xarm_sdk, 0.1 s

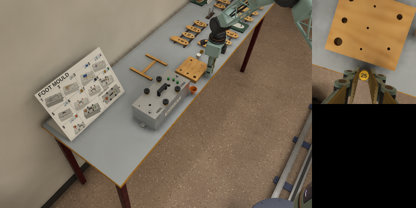R 841 -406 43, 0 0 -100, 17 -99 0, 24. Base. Camera 431 728 1187, 36 -50 -79, -81 -59 1
arm.set_servo_cartesian([841.5, -405.6, 42.8, -179.9, 0.0, 9.6])
arm.set_gripper_position(114)
base.move(0.0, 0.0, 0.0)

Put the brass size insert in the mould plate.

arm.set_servo_cartesian([845.8, -393.1, 77.9, -179.9, 0.1, 9.6])
arm.set_gripper_position(71)
